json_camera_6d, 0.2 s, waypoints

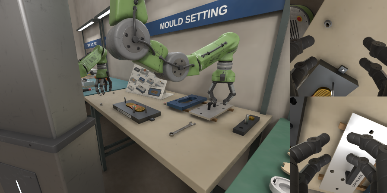R 357 20 654, 3 96 29, -87 -11 47, 24, tips 18 -20 146, 18 20 147, -18 20 146, -18 -20 146. L -280 -40 949, 4 96 29, 28 -29 92, 70, tips 18 43 147, 18 -43 147, -18 -43 147, -18 43 147. Base. Camera 325, -3 -96 -29
{"right": {"position": [0.357, 0.020, 0.654], "rotation": [-0.487, 0.267, -0.832, -0.873, -0.114, 0.475], "gripper": 0.024, "thumb": [0.018, -0.020, 0.146], "index": [0.018, 0.020, 0.147], "middle": [-0.018, 0.020, 0.146], "ring": [-0.018, -0.020, 0.146]}, "left": {"position": [-0.280, -0.040, 0.949], "rotation": [-0.960, -0.044, 0.277, 0.278, -0.287, 0.917], "gripper": 0.070, "thumb": [0.018, 0.043, 0.147], "index": [0.018, -0.043, 0.147], "middle": [-0.018, -0.043, 0.147], "ring": [-0.018, 0.043, 0.147]}, "base": [0.000, 0.000, 0.000]}

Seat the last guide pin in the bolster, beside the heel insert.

{"right": {"position": [0.405, 0.031, 0.618], "rotation": [-0.670, 0.235, -0.704, -0.741, -0.163, 0.652], "gripper": 0.024, "thumb": [0.018, -0.020, 0.146], "index": [0.018, 0.020, 0.147], "middle": [-0.018, 0.020, 0.146], "ring": [-0.018, -0.020, 0.146]}, "left": {"position": [-0.280, -0.040, 0.948], "rotation": [-0.960, -0.045, 0.277, 0.278, -0.288, 0.916], "gripper": 0.070, "thumb": [0.018, 0.043, 0.147], "index": [0.018, -0.044, 0.147], "middle": [-0.018, -0.043, 0.147], "ring": [-0.018, 0.042, 0.147]}, "base": [0.000, 0.000, 0.000]}
